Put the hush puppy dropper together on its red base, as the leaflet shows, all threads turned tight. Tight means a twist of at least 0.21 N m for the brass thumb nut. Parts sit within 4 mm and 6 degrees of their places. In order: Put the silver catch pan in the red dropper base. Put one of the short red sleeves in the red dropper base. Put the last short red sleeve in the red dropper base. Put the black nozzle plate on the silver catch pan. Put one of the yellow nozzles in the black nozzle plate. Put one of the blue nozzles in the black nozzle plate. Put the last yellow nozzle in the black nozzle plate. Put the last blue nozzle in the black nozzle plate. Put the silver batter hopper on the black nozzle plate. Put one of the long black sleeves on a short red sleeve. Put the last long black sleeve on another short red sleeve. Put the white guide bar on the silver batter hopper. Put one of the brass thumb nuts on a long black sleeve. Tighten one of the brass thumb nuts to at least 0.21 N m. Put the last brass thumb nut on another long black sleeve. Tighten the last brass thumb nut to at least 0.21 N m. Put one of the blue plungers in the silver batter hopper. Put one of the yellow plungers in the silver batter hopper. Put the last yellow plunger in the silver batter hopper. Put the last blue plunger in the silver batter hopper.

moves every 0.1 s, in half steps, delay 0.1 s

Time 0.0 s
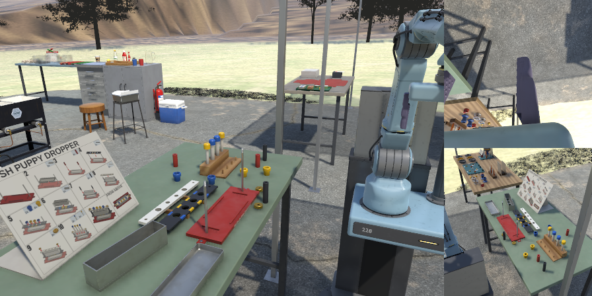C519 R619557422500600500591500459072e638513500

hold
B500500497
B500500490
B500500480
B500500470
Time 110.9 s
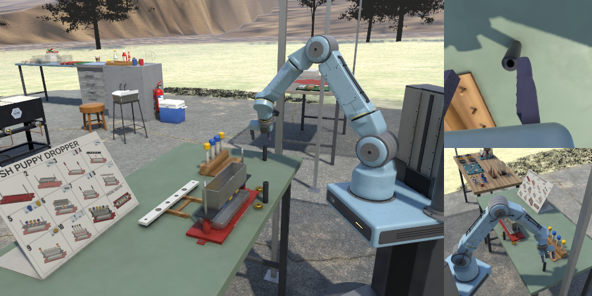C519 R552628625514594532591500459064e591524574

R500528500
R501532498
R500536500
R499530502
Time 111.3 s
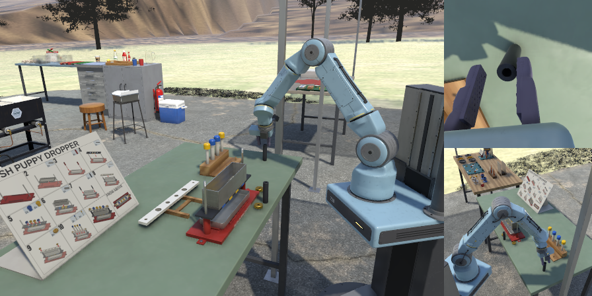C519 R552635625514594532591500459035e588527576

R496518502
R497508500
hold
R500500500
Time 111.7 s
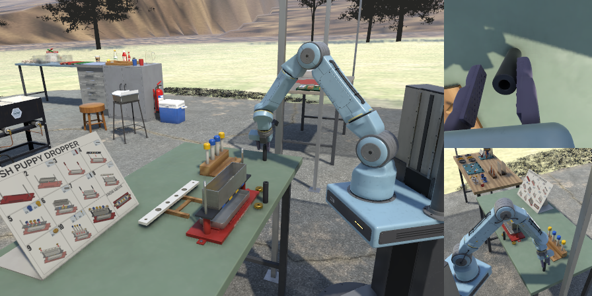C519 R551639625514594532591500459035e586529577

hold
R500500500500500500476
hold
hold
hold
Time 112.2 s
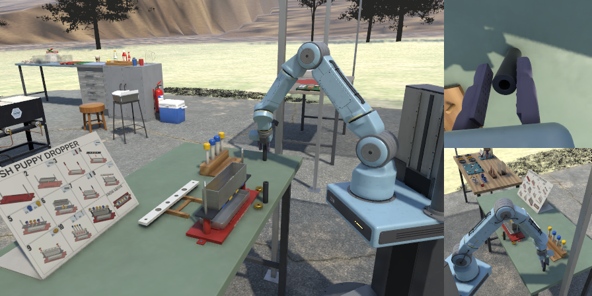C519 R551639625514594532591500459019e586529577

hold
hold
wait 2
R500490500
R498478499
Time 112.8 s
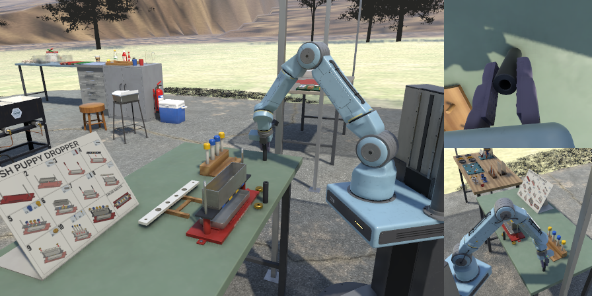C519 R551638625514594532591500459019e587528577

R496462492
R493450481500498500500
R484444460500492500500
R475444440500488500500
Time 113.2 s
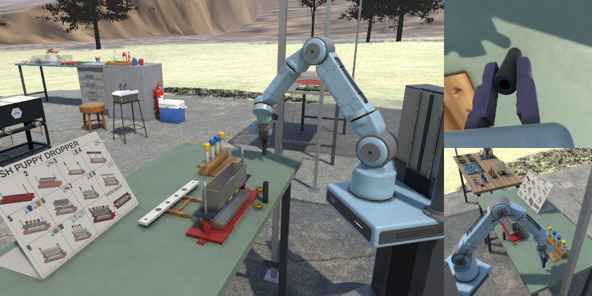C519 R550628621513594532592501462019e591523572

R469446422500486500500
R466448413498486499500
R466450411498486499500
R464450412500486500500
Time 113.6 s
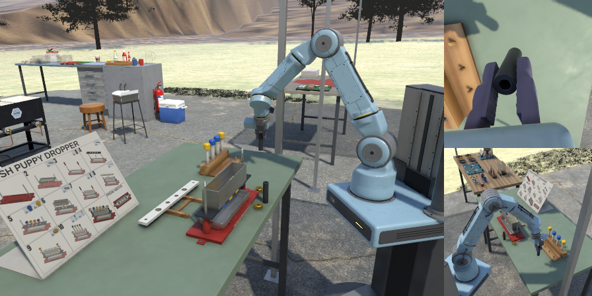C519 R543616602510594533596500472019e595516560

R464450409500484500500
R466450411498484499500
R464450412498486499500
R463448411500486500500
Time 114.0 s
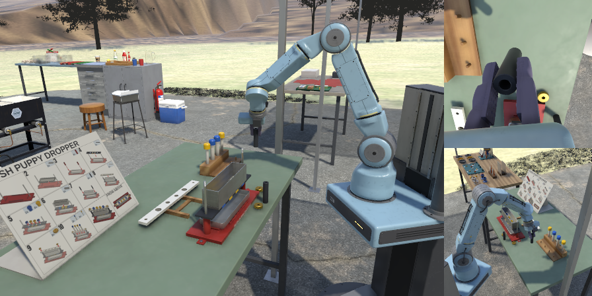C519 R535605582506594534599500483019e598512550

R463450411500484500500
R464448409500484500500
R464448409500484500500
R464450409500484500500
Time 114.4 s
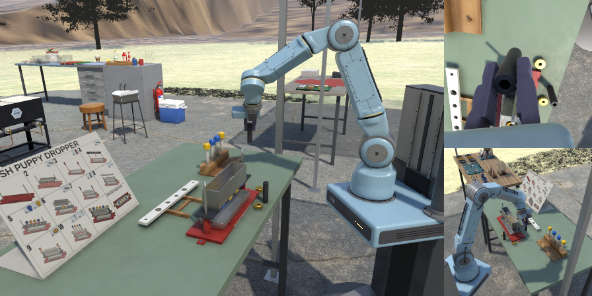C519 R527594562501594535600500496019e600510543

R466462416500486500500e492504485
R466474419500486500500
R470494430498488499500
R476510438498490499500
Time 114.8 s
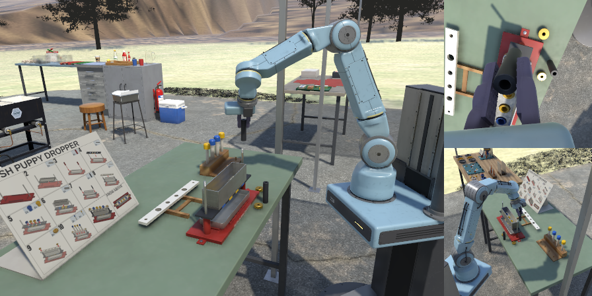C519 R520588545498594535600500506019e596512539

R484514457500492500500
R489508475
R495504490499498502500
hold
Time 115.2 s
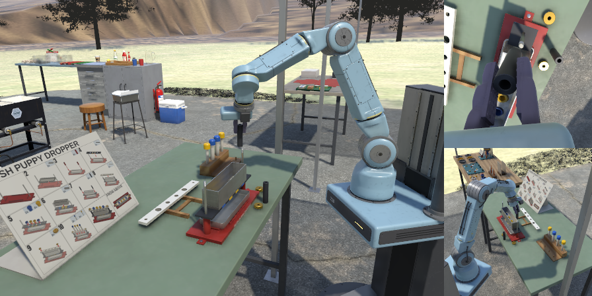C519 R518590538497594534600500510019e593513538

R502500501
hold
R502500501
R505502507
R511502512
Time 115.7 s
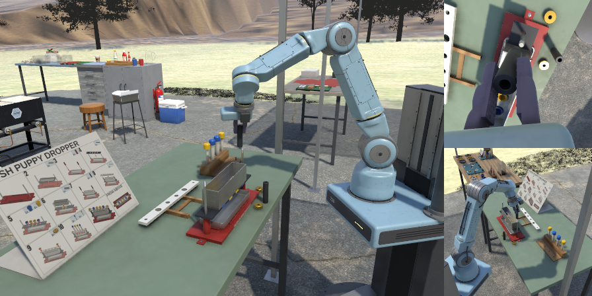C519 R518590538496594534599500510019e594513538

R511502512502500501500
R509504508
R505510504
R502512501
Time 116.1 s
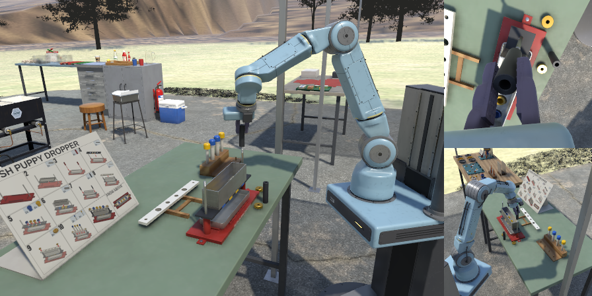C519 R520591541496594535599501510019e596512538

R500514500
R501516498
R500528500
R500542500
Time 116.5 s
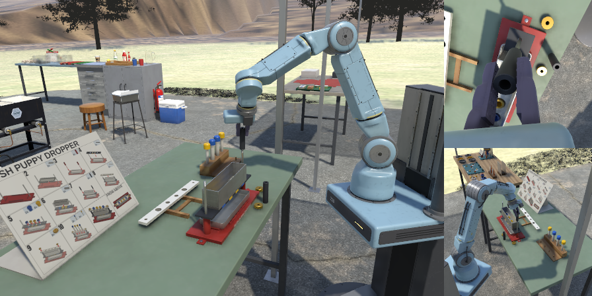C519 R520595541496594535599501510019e594513539

R500558500
R500568500
R500572500
R500566500
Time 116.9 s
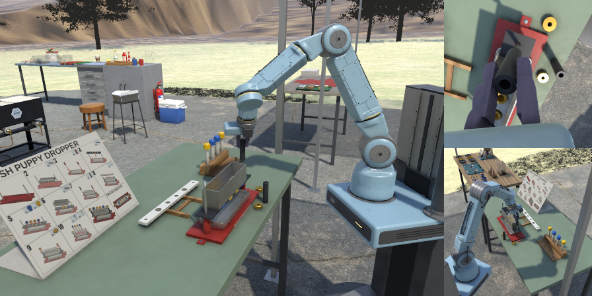C519 R520608541496594535599501510019e587516539

R500552500500500500500
R500536500
R500522500
R501512498
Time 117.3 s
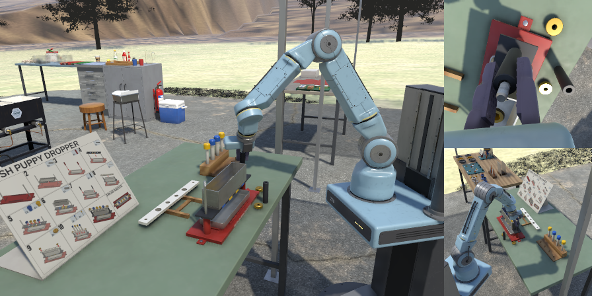C519 R520618541496594535600500510019e583519540

R500504500
hold
hold
R500500500500500500511
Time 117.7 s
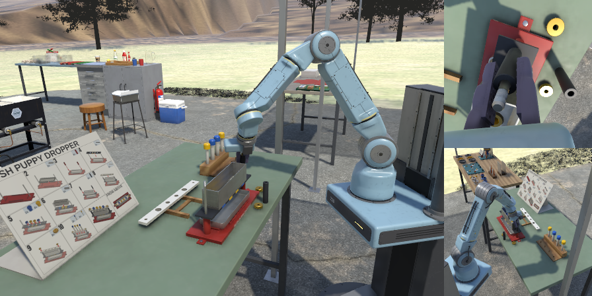C519 R520619541496594535599500510019e582519540

hold
hold
hold
hold
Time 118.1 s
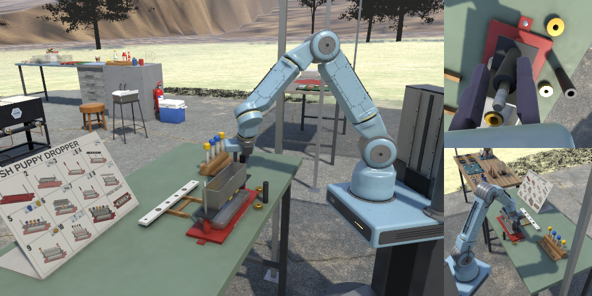C519 R520619541496594535599500510030e582519540

hold
R503490500500500500505
R506478500
R506460500
R504446498
R508438494
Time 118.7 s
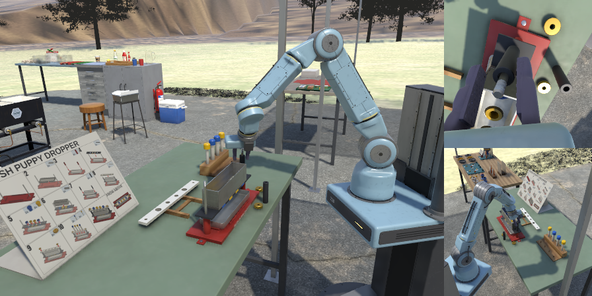C519 R521613541496594535599500510035e588516539

R514444486
R525466477
R534492469
R542524462
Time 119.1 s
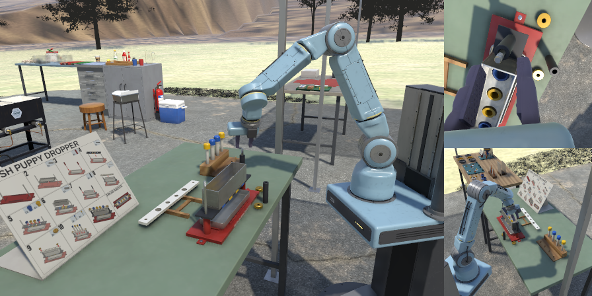C519 R525603537496594535599501510035e595512537

R545550459
R545568459498500499500
R542576462e471512494
R534570469
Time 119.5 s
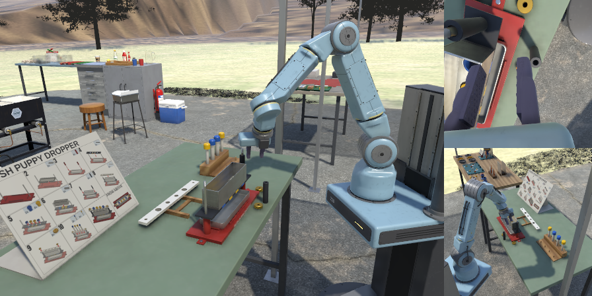C519 R535615528496594534599500510035e592513534

R527560478
R519540484
R511522491
R504510495
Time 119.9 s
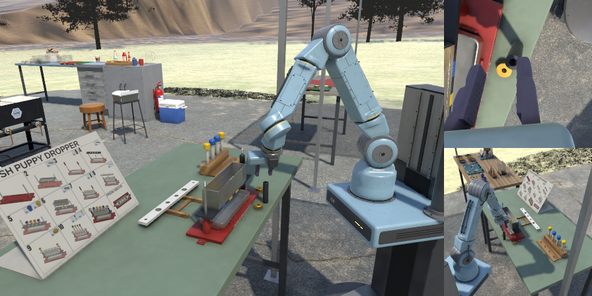C519 R540626524496594534599500510035e587516532

hold
hold
hold
R500510503
R500522503
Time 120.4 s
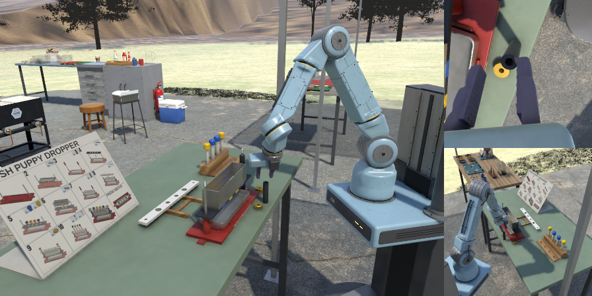C519 R541627523496594534599500510035e586516532

R499526502
R500526500
R500532500
R500538500
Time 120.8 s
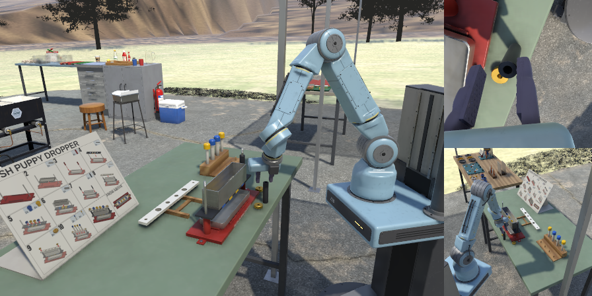C519 R541633524496594534599500510035e581519531

R497530500
R497518500
R497508500
R500504500
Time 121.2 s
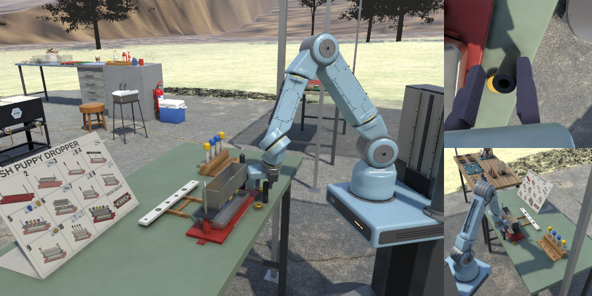C519 R540639524496594534599500510035e578522531

hold
hold
R500500500500500500476
hold
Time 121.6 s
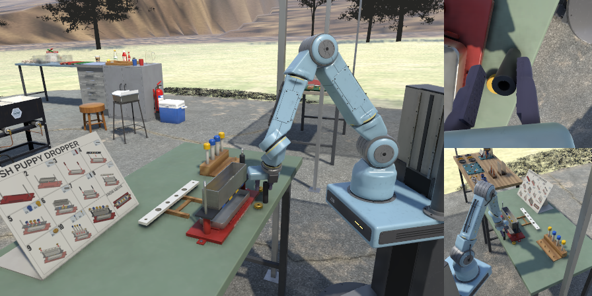C519 R540639524496594534599500510032e578522530

hold
hold
hold
hold
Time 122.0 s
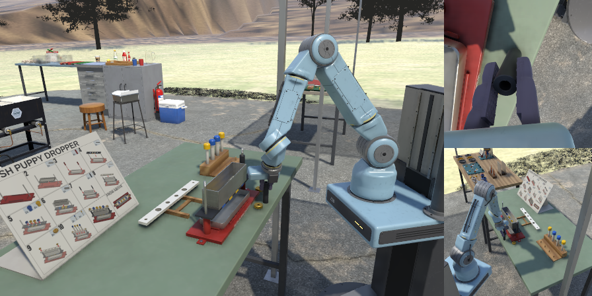C519 R540639524496594534599500510019e578522530

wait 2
R498492499
R498480499
R495462496
R491448489
R477436475500498500500
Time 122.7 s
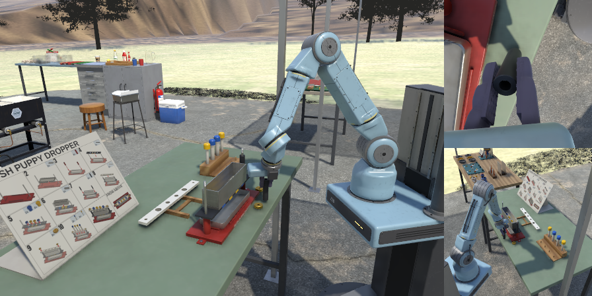C519 R539633523496594534599500510019e583518531

R463428463500494500500
R454426453500492500500
R449426449500494500500
R446428446500494500500
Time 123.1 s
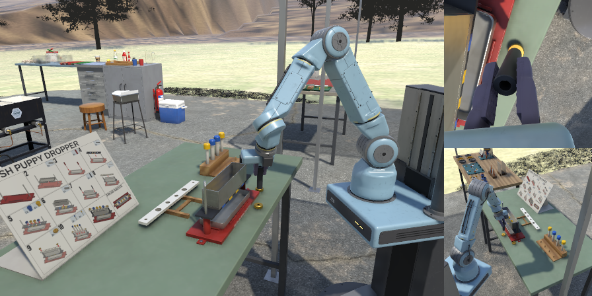C519 R531617514495594534599500514019e586516529

R446428446500492500500
R446432446500492500500
R443434441500492500500
R438448437500490500500
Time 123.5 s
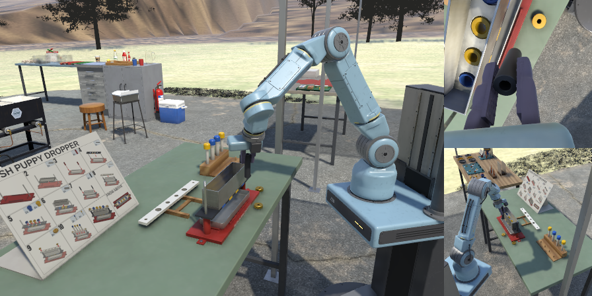C519 R519601502493594533598500520019e583518524

R433462433500490500500
R429472429500490500500
R429476426502490501500
R432480429502490501500
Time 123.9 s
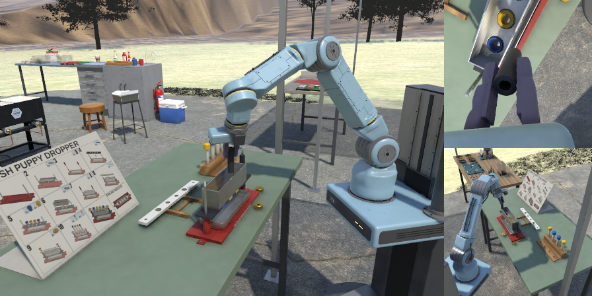C519 R505593487491594533596500527019e572528515

R433482433500490500500
R443492444500492500500
R455498454500494500500
R471500470499496502500
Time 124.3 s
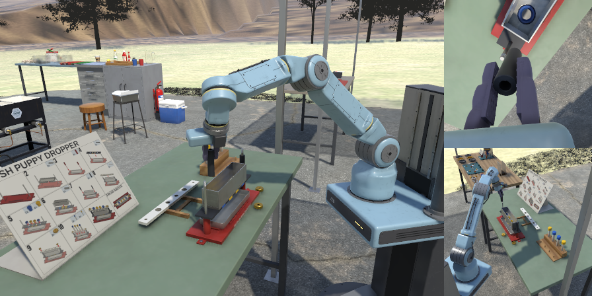C519 R492590473489594532594499533019e563541503

R481502482
R491500492500498500500
hold
hold
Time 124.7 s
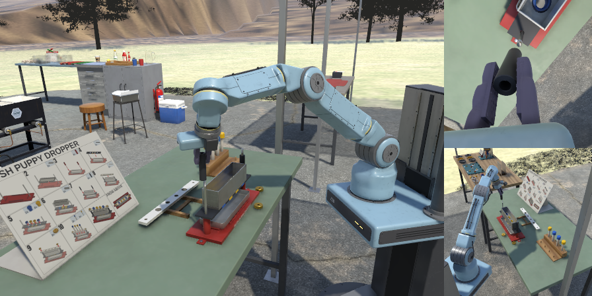C519 R488590470488594532594500535019e561544500

hold
R504502508
R506504515502500501500
R504504517
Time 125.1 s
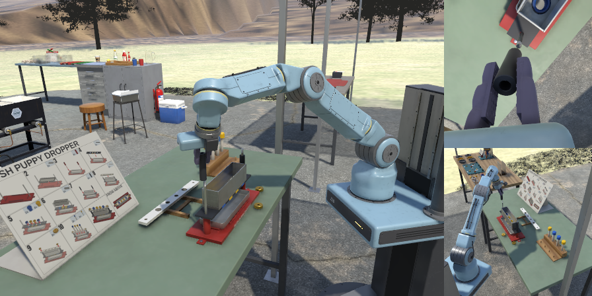C519 R489591471488594532594500535019e562542501

R504504511e499492517
R503508505
R500510503
R500514500
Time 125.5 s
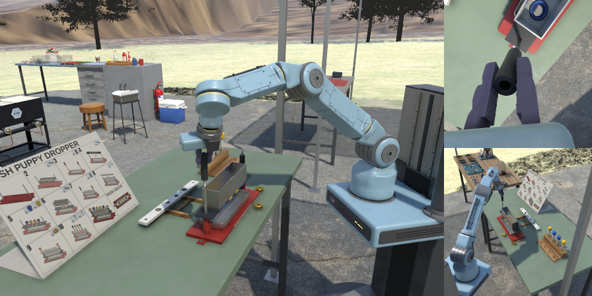C519 R489592473488594533594500535019e561542504

R500516500
R500528500
R500542500
R500558500
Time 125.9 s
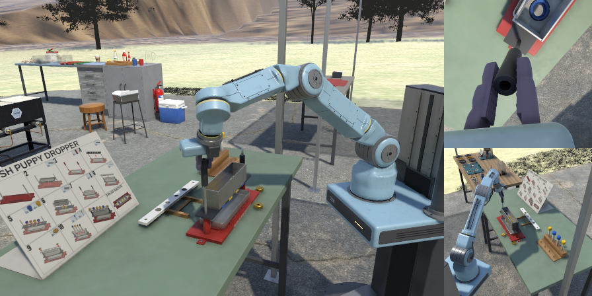C519 R489598473488594532594500535019e560542504

R500572500
R500572500
R500566500
R500550500
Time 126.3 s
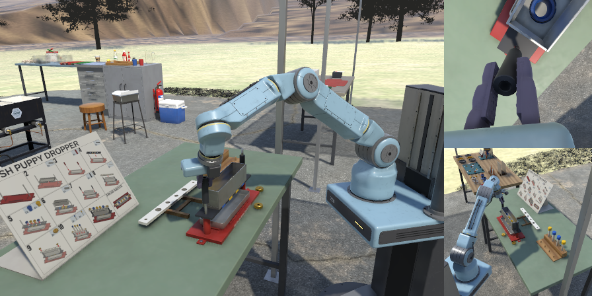C519 R489613473488594533594500535019e557546505

R500536500
R500522500
R500512500
hold
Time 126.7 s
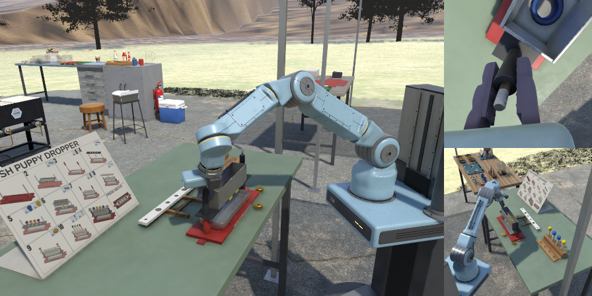C519 R489619473488594532594500535019e556548505

hold
R500500500500500500511
hold
hold
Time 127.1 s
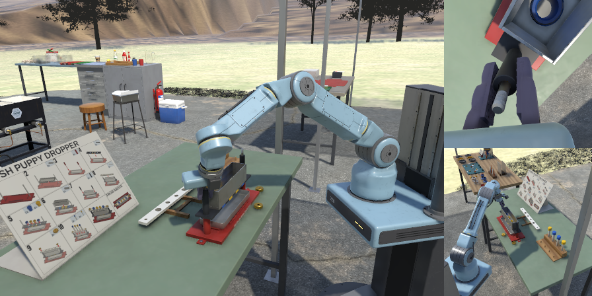C519 R489619473488594532594500535029e556548505

hold
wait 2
R503492500500500500519
R504480501
R504462501
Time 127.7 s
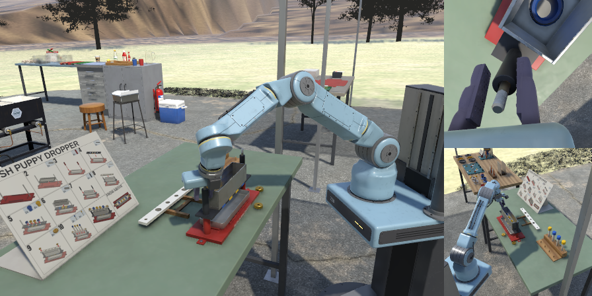C519 R489618473488594532594500535034e557547505

R500448503
R496442507498504499500
R492446512498508499500
R486468522496510499500
